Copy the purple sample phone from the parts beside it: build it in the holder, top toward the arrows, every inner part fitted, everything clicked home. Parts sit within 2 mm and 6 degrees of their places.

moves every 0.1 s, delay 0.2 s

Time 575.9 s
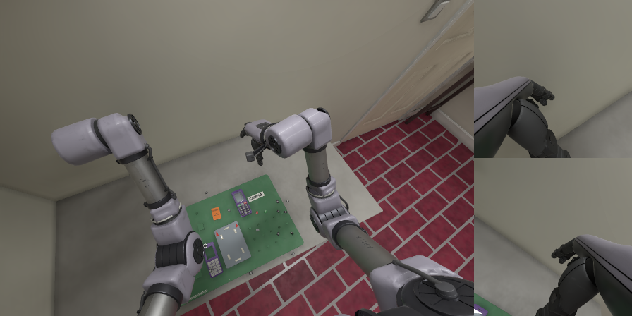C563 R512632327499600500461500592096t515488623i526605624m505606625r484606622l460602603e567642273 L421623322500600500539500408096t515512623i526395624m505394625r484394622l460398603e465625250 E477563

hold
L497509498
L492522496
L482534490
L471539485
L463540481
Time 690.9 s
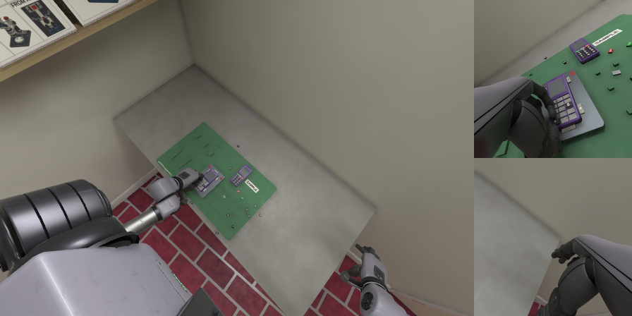C567 R604688230500600500570500571096t515488623i526605624m505606625r484606622l460602603e552635140 L451713307504600497444500417004t515467609i522441610m505456574r489460566l473463559e389631231 E545568

L509498507507499495500
L507503506
L503506502502500499500
L500507501
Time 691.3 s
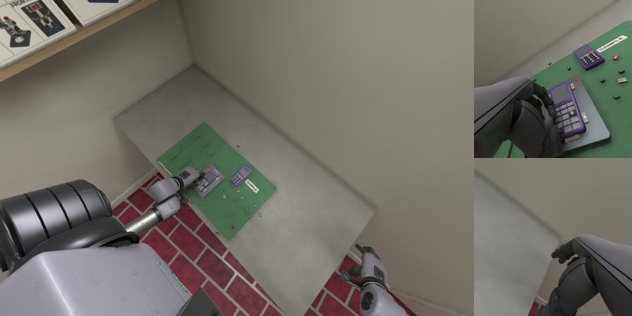C567 R604688230500600500570500571096t515488623i526605624m505606625r484606622l460602603e552635140 L454711309508600503445507417004t515467609i522441610m505456574r489460566l473463559e390631230 E545568

L499508500
hold
hold
L500504500
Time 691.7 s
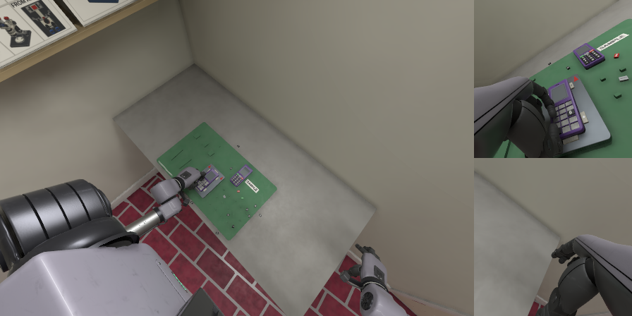C567 R604688230500600500570500571096t515488623i526605624m505606625r484606622l460602603e552635140 L454713310509600504445508417003t516466607i522441610m505456574r489460566l473463559e392633230 E545568

hold
Lt499503503i500498500
L500500500
L501495500500501500500t499504504
L504487498500507500500
L507481496500514500500t500501501
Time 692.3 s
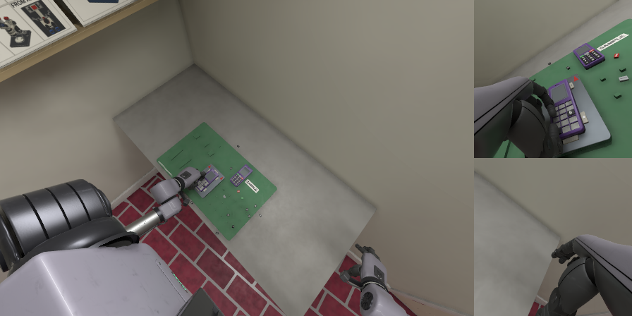C567 R604688230500600500570500571096t515488623i526605624m505606625r484606622l460602603e552635140 L454713310509600504445508417005t515467608i522439610m505456574r489460566l473463559e391632230 E545568

L512481494499523501500t500499499
L516486492499529501500t500499498
L520490491499533500500
L520493491499534501500
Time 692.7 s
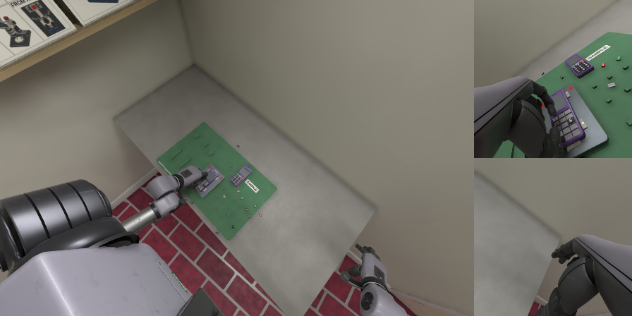C567 R604688230500600500570500571096t515488623i526605624m505606625r484606622l460602603e552635140 L458706308508600501426507433007t515469610i522439610m505456574r489460566l473463559e386630236 E545568

L521494490499536501500
L521496490498536501500
L521497490498536501500
L521499491499535501500
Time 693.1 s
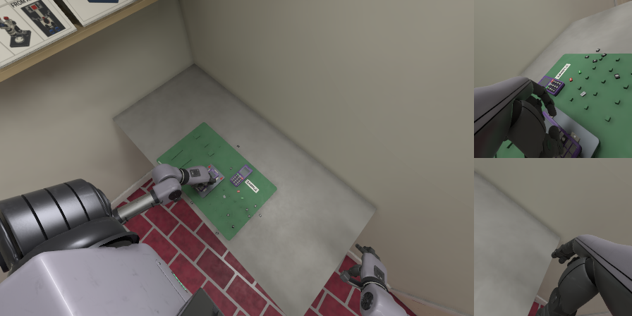C567 R604688230500600500570500571096t515488623i526605624m505606625r484606622l460602603e552635140 L466703303506600497403505478007t515469609i522439610m505456574r489460566l473463559e386633248 E545568

L521501490499535502500
L521502490499535502500
L521504490500535502500
L520505490500534501500
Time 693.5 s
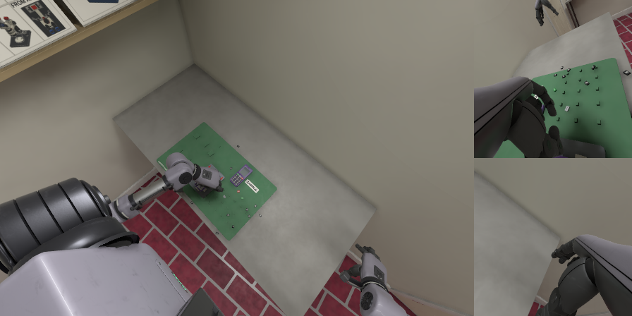C567 R604688230500600500570500571096t515488623i526605624m505606625r484606622l460602603e552635140 L475703299501600495404502529007t515469609i522439610m505456574r489460566l473463559e400642255 E545568

L519507490500532501500
L516509492500528502500
L512513494500521502500
L509515496500515501500
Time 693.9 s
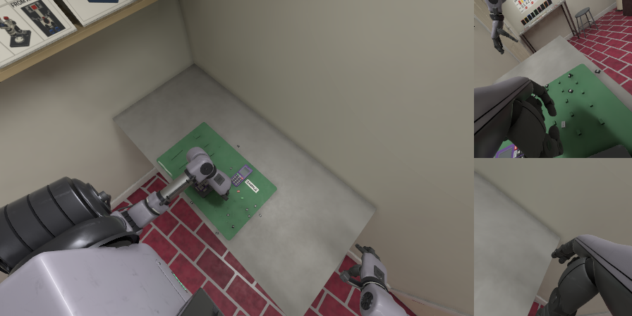C567 R604688230500600500570500571096t515488623i526605624m505606625r484606622l460602603e552635140 L483706295498600496428501569007t515469609i522439610m505456574r489460566l473463559e421649254 E545568

L504512498500508501500
L501507499
hold
hold
